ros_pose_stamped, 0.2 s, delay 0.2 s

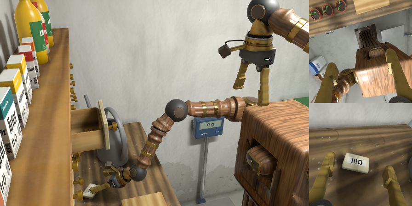R 694 -326 72, 73 -49 -47, -56 -83 0, 100. L 288 78 620, 0 0 -100, 0 -100 0, 100. Camera 718 658 915, -25 -87 -43, -96 27 0
right_pose: {position: {x: 0.6941, y: -0.3257, z: 0.0723}, orientation: {x: 0.819, y: -0.252, z: 0.492, w: 0.151}}
right_gripper: {position: 0.1000}
left_pose: {position: {x: 0.2881, y: 0.0780, z: 0.6200}, orientation: {x: -1.000, y: -0.001, z: 0.000, w: 0.002}}
left_gripper: {position: 0.1000}

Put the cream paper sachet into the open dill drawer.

right_pose: {position: {x: 0.7190, y: -0.3398, z: 0.0297}, orientation: {x: 0.812, y: -0.253, z: 0.503, w: 0.155}}
left_pose: {position: {x: 0.2887, y: 0.0779, z: 0.6199}, orientation: {x: -1.000, y: -0.001, z: -0.001, w: 0.001}}
